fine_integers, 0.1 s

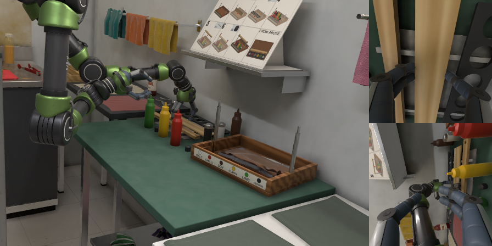R 480 -2 205, 99 0 -14, -14 0 -99, 34, tips 0 -26 146, 12 24 147, -12 25 146. L 710 69 28, -1 0 -100, 100 3 -1, 55, tips 0 36 145, 12 -36 146, -12 -36 146. Base. Camera -253 -1380 532, 53 80 -28, 84 -53 10
47998,-181,20473,-13081,13132,-11451,3354,0,-2611,14554,1151,2443,14665,-1151,2463,14648,70991,6896,2787,-21790,-22521,192,5466,0,3551,14474,1152,-3619,14637,-1151,-3630,14628,0,0,0

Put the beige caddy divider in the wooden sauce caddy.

48010,-168,20468,-13075,13135,-11446,3356,0,-2612,14559,1152,2448,14715,-1151,2475,14722,70786,7716,5196,-21795,-22523,188,3994,0,2151,14274,1151,-2324,14437,-1152,-2339,14430,2,-2,0
